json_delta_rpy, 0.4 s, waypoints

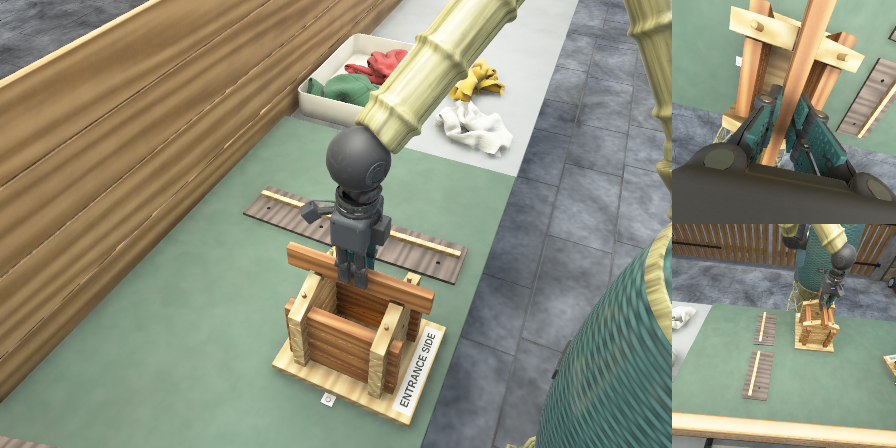R 530 42 235, 0 -1 -100, 19 -98 1, 15. Base. Camera 231 499 880, 42 -57 -70, -81 -59 -1

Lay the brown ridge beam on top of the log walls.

{"arm": {"position": {"x": 0.1, "y": -0.8, "z": -8.6}, "grip": 0.00}, "base": {"forward": 0.2, "left": 0.0, "turn_left": 0.0}}
